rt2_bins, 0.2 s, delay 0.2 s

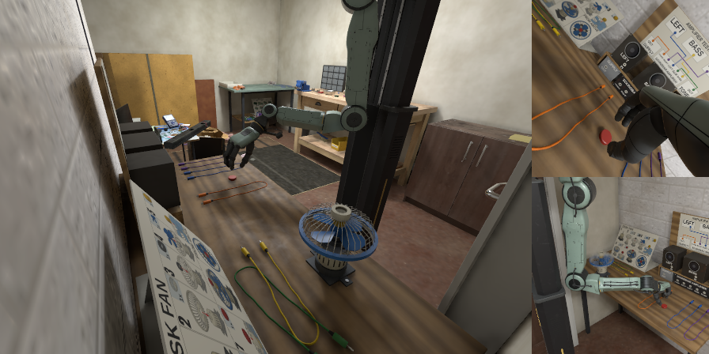R 484 -94 872, 28 -5 -96, 86 45 23, 43, tips 20 25 149, 31 87 150, 8 87 150, -13 48 80. Camera 653 840 1301, -27 -85 -46, -96 29 3

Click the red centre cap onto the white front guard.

0 134 129 119 132 147 127 159 128 128 128 128 128 128 128 128 128 128 128 128
